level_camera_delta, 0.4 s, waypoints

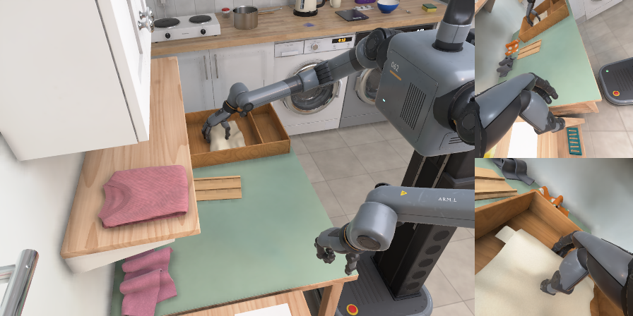R -124 852 1162, -2 100 0, -98 -2 -17, 63, tips 17 9 124, 27 87 125, 6 89 124, -16 88 121. L 216 736 465, 12 98 -17, 57 -21 -80, 43, tips 17 -17 124, 26 -77 125, 6 -76 125, -13 -40 67. Base. Camera 1699, -3 64 77, 100 5 0

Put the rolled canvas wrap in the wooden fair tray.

R500503500500500500479t500514499i499491500m500494500r501495500 L499500500500500500499t500500500i500500500m500500500r500500500 B500500500
